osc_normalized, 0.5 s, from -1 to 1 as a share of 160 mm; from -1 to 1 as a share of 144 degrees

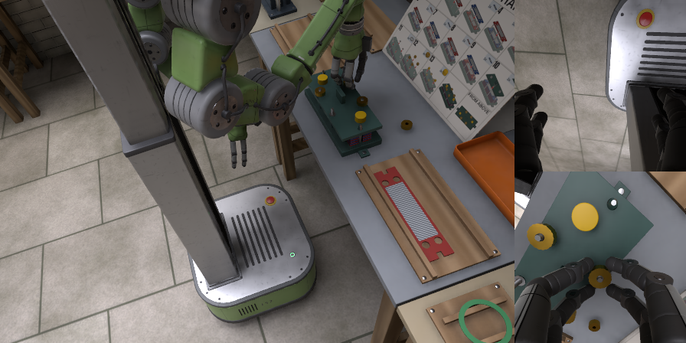R 396 -16 888, 0 -1 -100, 78 63 -1, 13, tips 18 -14 147, 18 14 147, -18 14 147, -18 -15 147. L 66 215 525, -24 12 -96, -2 -99 -12, 126, tips 18 74 147, 18 -74 147, -18 -74 147, -18 74 147. Base. Camera 21 -769 1601, 7 62 -78, 94 -30 -15

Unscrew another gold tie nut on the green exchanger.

[-0.002, -0.002, -0.028, -0.001, 0.000, -0.173, 0.99, 0.000, 0.029, -0.005, 0.000, -0.041, 0.000, 0.000, -0.047, 0.001, 0.000, 0.048, 0.001, 0.000, 0.000, 0.000, 0.000, 0.000, 0.000, -1.00, 0.000, 0.000, 0.000, 0.000, 0.000, 0.000, 0.000, 0.000, 0.000, 0.000, 0.000, 0.000, 0.000, 0.000, 0.000]
